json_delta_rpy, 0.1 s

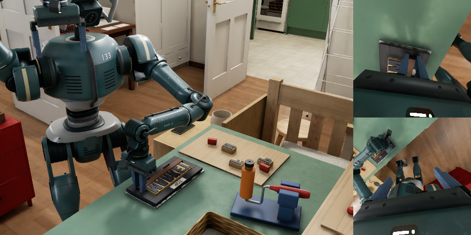R 318 -126 1328, 0 0 -100, 0 -100 0, 110. L 425 46 876, 1 0 -100, -91 -40 -1, 19. Base. Camera 1369 -326 1627, -79 42 -44, 47 88 1

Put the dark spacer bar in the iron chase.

{"left": {"position": {"x": -0.1, "y": 0.1, "z": -0.7}, "rotation": {"roll": -0.5, "pitch": -0.2, "yaw": 0.0}, "grip": 0.00}}
